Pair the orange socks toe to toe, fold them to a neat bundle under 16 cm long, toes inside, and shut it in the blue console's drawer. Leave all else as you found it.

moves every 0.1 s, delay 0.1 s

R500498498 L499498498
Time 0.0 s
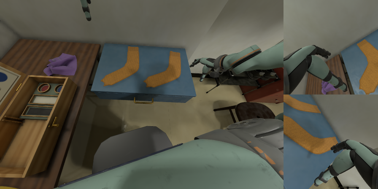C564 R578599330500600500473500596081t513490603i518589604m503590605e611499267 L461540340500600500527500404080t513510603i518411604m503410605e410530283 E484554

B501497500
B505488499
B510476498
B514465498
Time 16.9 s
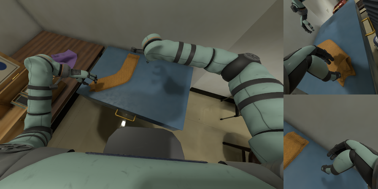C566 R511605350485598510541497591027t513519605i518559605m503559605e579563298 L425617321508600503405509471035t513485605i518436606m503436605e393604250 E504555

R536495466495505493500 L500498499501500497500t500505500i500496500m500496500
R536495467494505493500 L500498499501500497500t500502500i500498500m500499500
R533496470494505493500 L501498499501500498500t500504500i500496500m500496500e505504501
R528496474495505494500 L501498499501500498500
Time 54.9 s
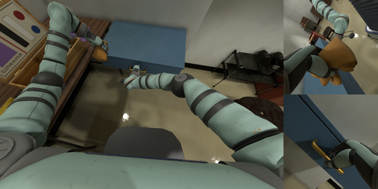C566 R490646362510588546519453586006t513534605i518552605m503553605e537578292 L442601363504598517402500522016t513473604i518435606m503453606e409579295 E504555

R500497497t503524487i499482493m501490496
R498497489
R496496479t503522488
R492496465t502520490i497481492
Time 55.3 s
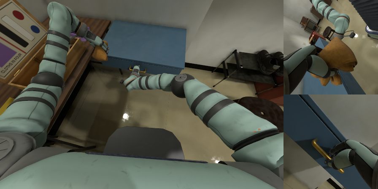C566 R490647360511588546519453586002t514538603i520552606m504553605e538579291 L442601362504599517402500522016t513473604i518435606m503453606e409579294 E504555

R490495454m500489495
R489495449
R488496449e506522488
R488496450e506528482
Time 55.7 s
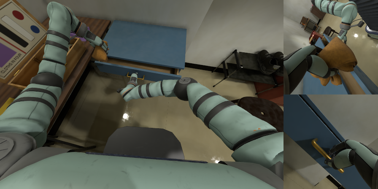C566 R486646342510588546519453586002t514537603i521552606m504553606e542583290 L442601362504599517402500522016t513473604i518435606m503453606e409579294 E504555

R489495450e504529479
R489495450e500527477
R489496452e499529473
R490495458t502519490i495480491
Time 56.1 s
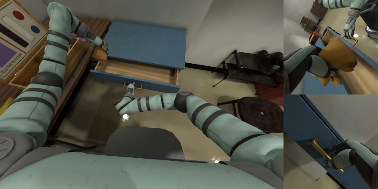C566 R482647323511588546519453586002t514538603i521552606m504553605e544595281 L442601362504599517402500522016t513473604i518435606m503453606e409579294 E504555

R492495466
R495495479
hold
R499495494
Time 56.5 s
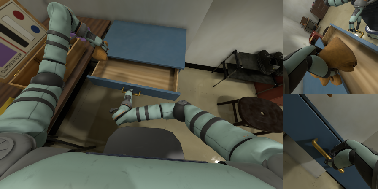C566 R479647314511588546519453586002t514538603i519552606m504553605e543603273 L442601362504599517402500522016t513473604i518435606m503453606e409579294 E504555

hold
L502499497
L506510495
L511522492
L514532492
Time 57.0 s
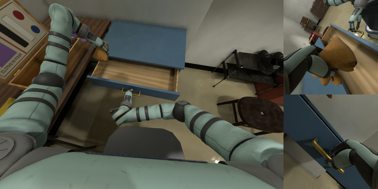C566 R479647314511588546519453586002t514538603i519552606m504553605e543603273 L443603362503599517402500522016t513473604i518435606m503453606e410581294 E504555

L513538492
Rt502518491m500488494 L509539493
L506537495
L504537497
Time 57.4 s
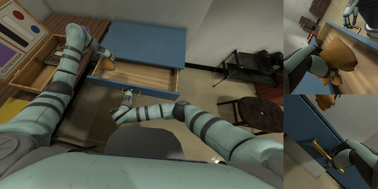C566 R479647314511588546519453586002t514538603i519552606m504553605e543603273 L448620360504599517403500522016t513473604i518435606m503453606e414590290 E504555

L503537497501499500500
L502536498
L502534497
L502527497
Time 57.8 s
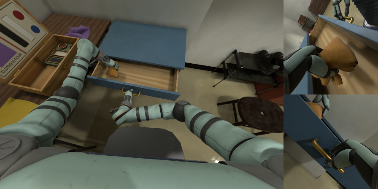C566 R479647314511588546519453586002t514538603i519552605m503552605e543603273 L449638359504598517402500521016t513473604i518435606m503453606e419595287 E504555

L501519498t500500501
L501508498t499513502i500490499m500486502
L501500497t499535499i500472495m499459498
Lt499549491i500465491m500448492
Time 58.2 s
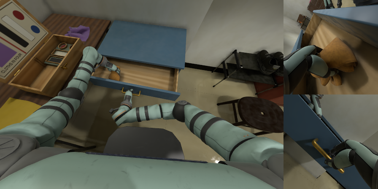C566 R479647314511588546519453586002t514538603i519552605m503552605e543603273 L449648359504598517402500521019t513475605i518434606m503451606e422596287 E504555

Lt499541489i500469489m500455488
L501497498t499526488m501474489
Lt499511493
Rt502517492 Lt501505496
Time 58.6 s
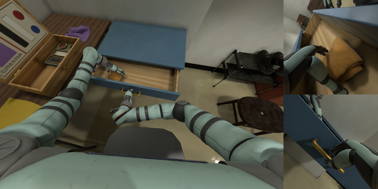C566 R479647314511588546519453586002t514538603i519552605m503552605e543603273 L449649359504598517402500521080t511522597i518397596m503398598e421596287 E504555

L501494498m500499499
L501480498
L500464498
L494454499e492491505
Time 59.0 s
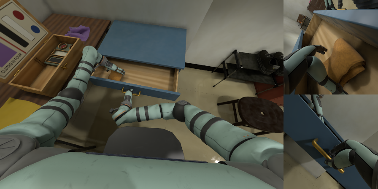C566 R479647314511588546519453586002t514537603i519552605m503552605e543603273 L449645359504598517402500521080t512527593i518395594m504394595e421596287 E504555

L488450500
L482451502
L476453503
L473454504
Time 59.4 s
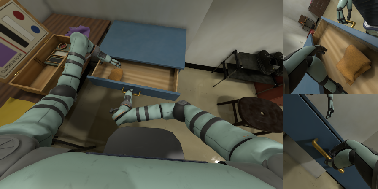C566 R479647314510588546519453586002t514537603i519552605m503552605e543603273 L444625361503598518402500521080t513527593i518395594m504394595e414591289 E504555

L473456504
L475459503
L478464502
Rt501517492i498480491m501488493 L487478500
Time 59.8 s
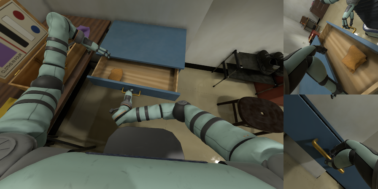C566 R479647314511588546519453586002t514537603i519551605m503552605e543603273 L432607363504598517402500521080t513527593i518395594m504394595e407580293 E504555

L497491499
L501497498
hold
hold
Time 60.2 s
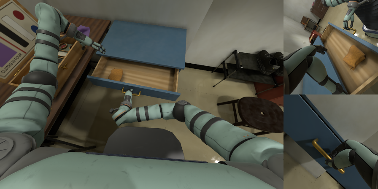C566 R479647314510588546519453586001t513537603i514551605m504552605e544603273 L428602364504598517402500521080t513527593i518395594m504394595e405576294 E504555

hold
L501496496
L502496496
hold
hold
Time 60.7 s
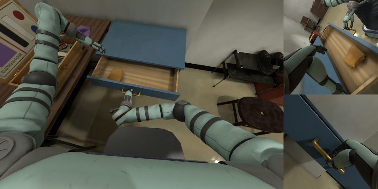C566 R479647314510588546519453586001t513537603i514551605m504552605e544603273 L429602364504598517402500521080t513527593i518395594m504394595e405576293 E504555

L501497497
hold
R501495501t500516492
R504495513
R507495527t501518491i503484493m500491496e502484518
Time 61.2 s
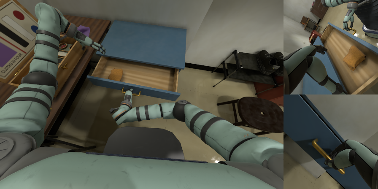C566 R479647315510588546519453586000t512535604i514546603m504548603e544603274 L429602364504598517402500521080t513527593i518395594m504394595e405576294 E504555

R511495541t502523489i502492496m500497499e503478524
R513495550t505529486i501496498m500502502e503475525
R513494552e501475522
R513494552t504528487e498476519
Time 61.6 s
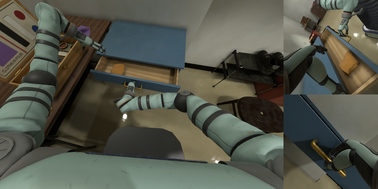C566 R483647332510588546519453586000t512532604i518539601m504543601e545595283 L429602364504598517402500521080t513527593i518395594m504394595e405576295 E504555

R513493551e496477516
R512492548e493480513
R511492543e491483509
R509493535e491487506
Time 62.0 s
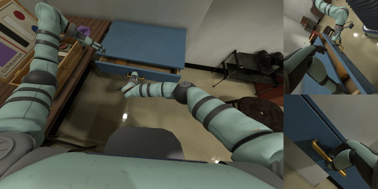C566 R487647352510588546519453586000t512532604i518539601m504544601e543587289 L429602364504598517402500521080t513527593i518395594m504394595e405576295 E504555

R507493525
R505492517
R504492512
R504492510
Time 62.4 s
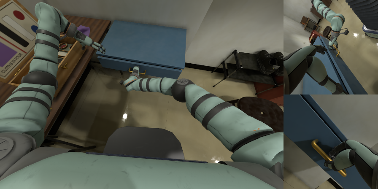C566 R489647361510588546519453586000t511532604i518540601m504544601e539584289 L429602364504598517402500521080t513527593i518395594m504394595e405576294 E504555

R504493508
R503493507
R503492506
R503492506
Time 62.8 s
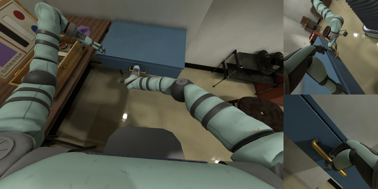C566 R490647363510588546519453586000t511532604i518540601m504544601e539583289 L429602364504598517402500521080t513527593i518395594m504394595e405576294 E504555

R503493506
R503493505
R503492504
R503492505
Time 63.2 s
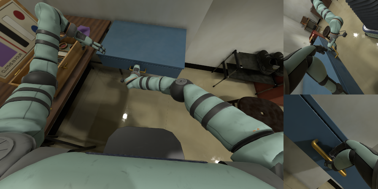C566 R490647364510588546519453586000t512532604i518540601m504544601e538583289 L429602364504598517402500521080t513527593i518395594m504394595e405576294 E504555

R503493505
R502493505
hold
R503492504
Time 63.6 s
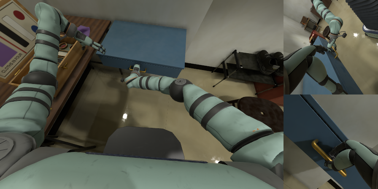C566 R490647365510588546519453586000t511532604i518539601m504544601e537583289 L429602364504598517402500521080t513527593i518395594m504394595e405576294 E504555

hold
hold
R502493498
R501493492t504521491i499497498
R500492493t501506498i499498499
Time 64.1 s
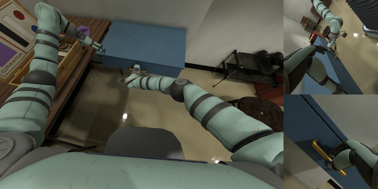C566 R490647364510588546519453586000t512534604i518542602m504544602e538583289 L429602364504598517402500521080t513527593i518395594m504394595e405576294 E504555

Rt499496501i500497499
Rt499495501i500497499m500501500
Rt499496500i500498498m500502499
Rt500497500i500499498m500502499
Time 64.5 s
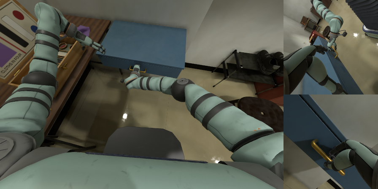C566 R490646363510588546519453586003t511530605i518545604m504547603e539583289 L429602363504598517402500521080t513527593i518395594m504394595e405576293 E504555

Rt500493500i500503499m500505500
Rt501491500i500509501m500510502
Rt501493500i500512501m500512502
Ri499512502m500507502
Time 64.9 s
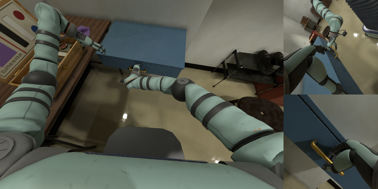C566 R490646363510588546519453586017t512523604i519551604m504554603e539583290 L429602364504598517402500521080t513527593i518395594m504394595e405576294 E504555

Ri499505501m499501501
Ri499500501
R501496498
R499487491
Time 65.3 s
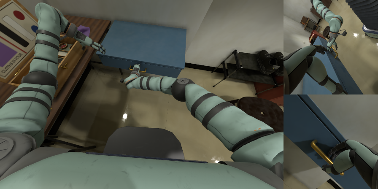C566 R490646363510588546519453586025t512521604i518559605m503558605e539583290 L429602364504598517402500521080t513527593i518395594m504394595e405576294 E504555

R499476482t501498500i500501500m500502500e516493508
R502472472e524495508
R506473464t500497500i500503500m500503500e527502504
R509474459t500497500i500503500m500503500e527508499
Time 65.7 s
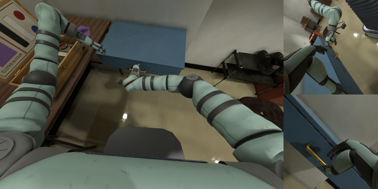C566 R490637354510588546519453586027t513520604i518559605m503559605e547581293 L429602364504598517402500521080t513527593i518395594m504394595e405576294 E504555

R509476459e523512495
R508480464t500497500i500503500m500503500e517513493
R507485470e512513492
R505491482t500498500
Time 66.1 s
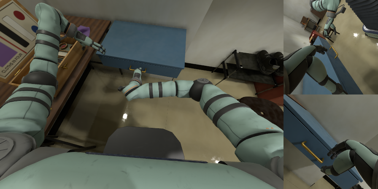C566 R493627338510588546519453586033t513517604i518562605m503562605e558586291 L429602364504598517402500521080t513527593i518395594m504394595e405576294 E504555

R502496494
hold
hold
hold
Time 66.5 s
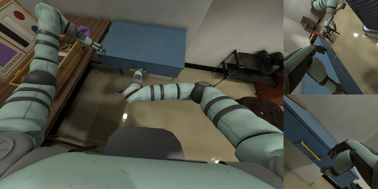C566 R494626335510588546519453586035t512515604i518563605m503563605e559588289 L429602364504598517402500521080t513527593i518395594m504394595e405576294 E504555

hold
hold
hold
hold
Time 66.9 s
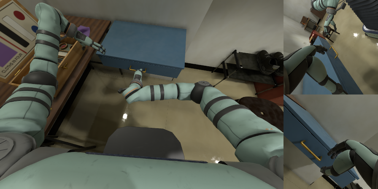C566 R494626335510588546519453586035t512515604i518563605m503563605e559589289 L429602364504598517402500521080t513527593i518395594m504394595e405576294 E504555

hold
hold
hold
hold
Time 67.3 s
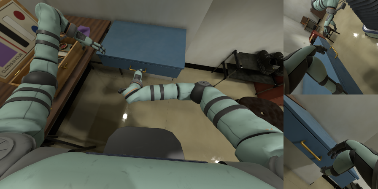C566 R494626335510588546519453586035t512515604i518563605m503563605e559589289 L429602364504598517402500521080t513527593i518395594m504394595e405576294 E504555

done
